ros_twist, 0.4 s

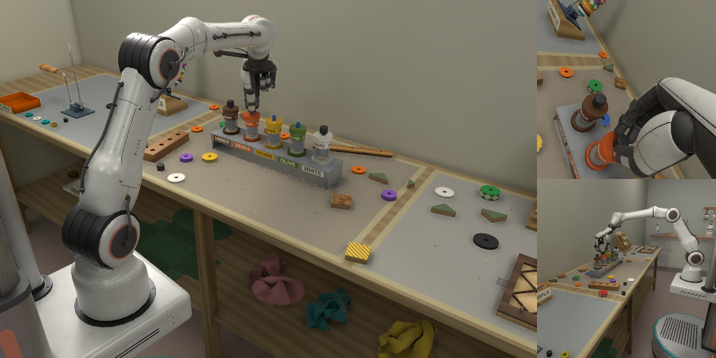R 731 251 982, 1 0 -100, 72 69 1, 12, tips 22 49 176, 34 82 178, 8 82 177, -14 61 80, -31 60 73. Base. Camera -250 -747 1518, 63 59 -50, 69 -73 1

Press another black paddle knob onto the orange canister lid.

twist: {linear: {x: -0.002, y: 0.000, z: -0.015}, angular: {x: 0.00, y: 0.00, z: 0.00}}
gripper: {position: 0.000}
thumb: {thumb_x: -0.005, thumb_y: -0.001, thumb_z: -0.003}
index: {index_x: 0.001, index_y: 0.005, index_z: 0.003}
middle: {middle_x: 0.001, middle_y: -0.004, middle_z: -0.004}
ring: {ring_x: 0.000, ring_y: 0.000, ring_z: 0.000}
little: {little_x: -0.002, little_y: 0.000, little_z: -0.003}
cmd_vel: {linear: {x: 0.000, y: 0.000}, angular: {z: 0.000}}
